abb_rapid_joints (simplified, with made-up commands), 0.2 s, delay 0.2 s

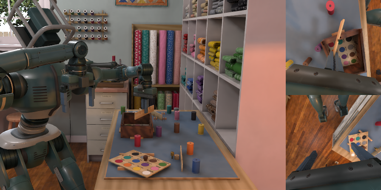R joints 114 24 -86 108 -64 96 -93, 351 -39 267, 0 0 -100, 0 100 0, 110. L joints 113 104 -102 128 -88 101 -54, 277 426 142, 1 -1 -100, -98 -19 0, 3. Torso joints 319. Base. Camera 1251 -718 560, -64 74 -22, 75 66 1
T_ROB_R: MoveAbsJ [114.1,23.7,-85.5,108.2,-64.5,96.0,-93.2], v10, fine, tool0;
T_ROB_R: g_MoveTo 110.0;
T_ROB_L: MoveAbsJ [113.4,103.8,-102.3,128.2,-87.6,101.2,-54.0], v10, fine, tool0;
T_ROB_L: g_MoveTo 3.3;
Set_torso [319.1];
Set_base [0.0,0.0,0.0];

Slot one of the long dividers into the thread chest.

T_ROB_L: MoveAbsJ [111.6,111.8,-99.6,129.7,-89.3,103.2,-43.4], v200, fine, tool0;
T_ROB_L: g_MoveTo 0.0;
Set_base [0.0,-0.3,0.0];
